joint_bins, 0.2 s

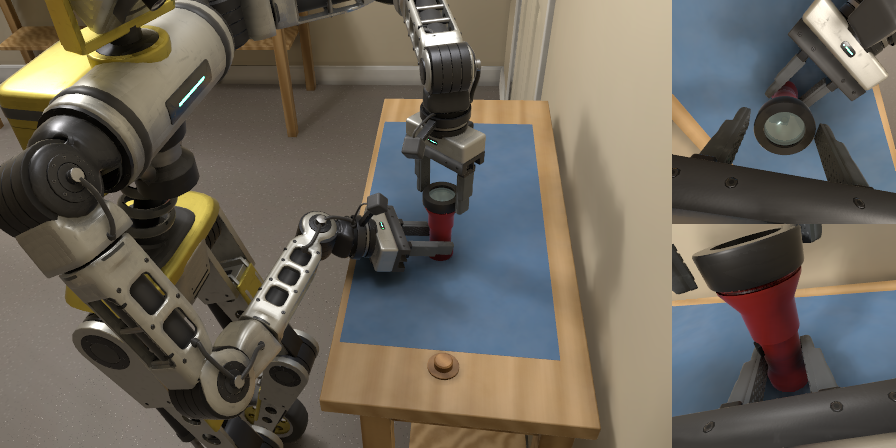R joints 29 9 -82 98 -40 -59 -103, 422 124 30, 86 43 -26, 44 -90 0, 34. L joints 94 37 -98 106 92 -84 -55, 422 123 125, 0 0 -100, -83 56 0, 69. Torso joints 434. Base. Camera 519 -628 725, -26 71 -65, 96 27 -8

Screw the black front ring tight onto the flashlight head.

128 128 128 127 127 129 129 0 128 128 126 128 127 130 218 159 130 128 128 128
